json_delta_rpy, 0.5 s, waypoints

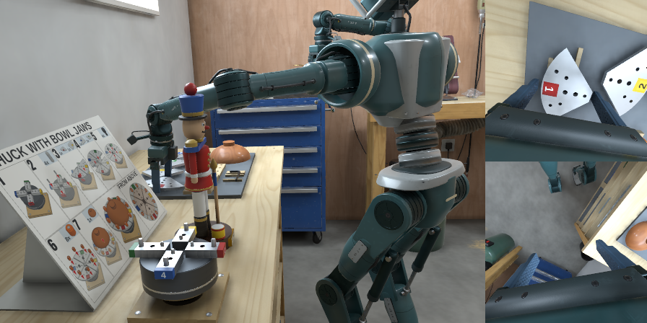R 402 -108 283, 0 0 -100, 0 100 0, 110. L 431 590 30, 11 3 -99, 69 -72 5, 102. Base. Camera -669 1121 403, 77 -59 -26, -62 -78 -6

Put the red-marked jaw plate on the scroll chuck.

{"right": {"position": {"x": 0.0, "y": 0.1, "z": 0.4}}, "left": {"position": {"x": -0.6, "y": -0.1, "z": -0.7}, "rotation": {"roll": 0.0, "pitch": 0.0, "yaw": 0.3}, "grip": 0.53}, "base": {"forward": -0.1, "left": 0.1, "turn_left": 0.0}}
